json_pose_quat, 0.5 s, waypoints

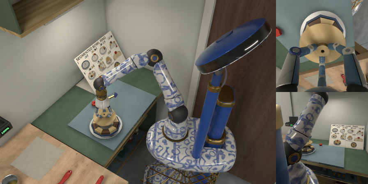R 499 -31 134, 1 0 -100, -20 98 0, 33, tips 0 -23 146, 22 13 147, -21 13 146. Base. Camera 161 1000 1380, 9 -70 -70, -99 -12 -1
{"arm": {"position": [0.499, -0.031, 0.134], "rotation": [0.003, -0.103, 0.995, -0.002], "gripper": 0.033, "thumb": [0.000, -0.023, 0.146], "index": [0.022, 0.013, 0.147], "middle": [-0.021, 0.013, 0.146]}, "base": [0.000, 0.000, 0.000]}

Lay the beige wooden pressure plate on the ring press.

{"arm": {"position": [0.499, -0.030, 0.128], "rotation": [0.000, -0.104, 0.995, 0.000], "gripper": 0.019, "thumb": [0.000, -0.012, 0.142], "index": [0.006, 0.004, 0.139], "middle": [-0.006, 0.004, 0.139]}}
